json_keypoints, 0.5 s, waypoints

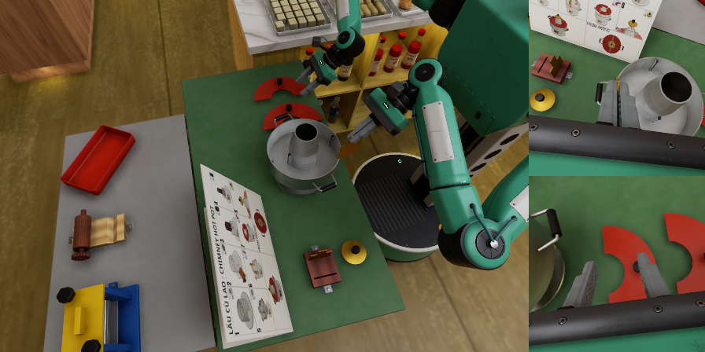R 532 -292 165, 69 -7 -72, -10 -100 0, 50. L 545 59 319, 76 7 -65, 8 -100 -1, 2. Base. Camera 901 444 970, -14 -47 -87, -95 32 -2
{"right": {"points": [448.4, -283.3, 250.6, 535.2, -257.1, 164.6, 528.3, -326.3, 164.7]}, "left": {"points": [454.7, 51.3, 396.8, 546.3, 48.6, 318.6, 544.6, 70.2, 318.9]}, "base": [0.0, 0.0, 0.000]}

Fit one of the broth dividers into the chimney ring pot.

{"right": {"points": [458.3, -323.8, 155.6, 540.4, -294.1, 66.2, 535.9, -363.5, 66.1]}, "left": {"points": [446.4, -78.6, 333.3, 537.4, -77.2, 254.4, 535.0, -56.8, 254.6]}, "base": [-0.2, 0.0, 0.000]}
